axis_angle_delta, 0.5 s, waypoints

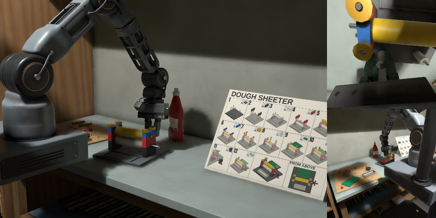R 486 -71 70, -15 -7 -99, -42 91 0, 17. Base. Camera -605 -1067 483, 74 64 -22, 66 -75 0

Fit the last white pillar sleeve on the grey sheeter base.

position: 0.0 0.0 -2.4; gripper: 2.8
base: 0.0 0.0 0.0
